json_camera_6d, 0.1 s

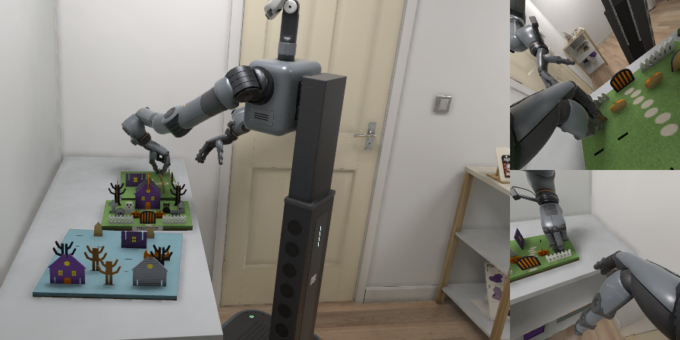R -199 -43 2242, -26 94 -21, -86 -13 49, 96, tips 17 -13 122, 29 106 123, 6 107 125, -18 107 121. L -402 3 2157, -4 94 34, -97 5 -23, 1, tips 17 -38 123, 24 -55 125, 6 -55 124, -13 -42 57. Base. Camera 764, 9 -94 -32
{"right": {"position": [-0.199, -0.043, 2.242], "rotation": [-0.430, -0.307, -0.849, -0.864, -0.134, 0.486], "gripper": 0.096, "thumb": [0.017, -0.013, 0.122], "index": [0.029, 0.106, 0.123], "middle": [0.006, 0.107, 0.125], "ring": [-0.018, 0.107, 0.121]}, "left": {"position": [-0.402, 0.003, 2.157], "rotation": [0.232, 0.337, -0.913, -0.972, 0.046, -0.230], "gripper": 0.001, "thumb": [0.017, -0.038, 0.123], "index": [0.024, -0.055, 0.125], "middle": [0.006, -0.055, 0.124], "ring": [-0.013, -0.042, 0.057]}, "base": [0.000, 0.000, 0.000]}

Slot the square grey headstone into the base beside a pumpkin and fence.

{"right": {"position": [-0.200, -0.043, 2.242], "rotation": [-0.431, -0.306, -0.849, -0.863, -0.135, 0.487], "gripper": 0.096, "thumb": [0.017, -0.013, 0.122], "index": [0.029, 0.106, 0.124], "middle": [0.006, 0.107, 0.125], "ring": [-0.018, 0.107, 0.121]}, "left": {"position": [-0.403, 0.002, 2.157], "rotation": [0.233, 0.336, -0.913, -0.972, 0.047, -0.230], "gripper": 0.003, "thumb": [0.017, -0.036, 0.123], "index": [0.024, -0.058, 0.125], "middle": [0.006, -0.057, 0.124], "ring": [-0.013, -0.041, 0.058]}, "base": [0.000, 0.000, 0.000]}
